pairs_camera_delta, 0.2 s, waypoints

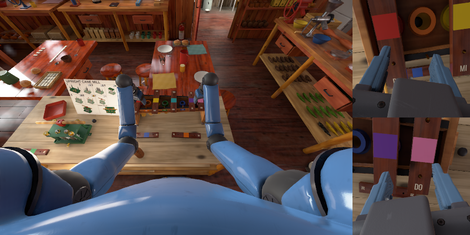R 162 -120 806, -4 31 95, 96 -24 12, 61. L -247 -109 800, 6 31 95, 95 27 -14, 61. Base. Head 0 57. Camera 1674, 0 -54 -84

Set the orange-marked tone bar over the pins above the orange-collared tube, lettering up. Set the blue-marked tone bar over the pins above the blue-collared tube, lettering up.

R: position x=-11 y=+39 z=-18 rotation rx=+1.0 ry=-4.4 rz=-7.8 | L: position x=+16 y=+24 z=-10 rotation rx=+1.0 ry=+4.6 rz=+7.7 | base forward=+0 left=+0 turn_left=+0.0
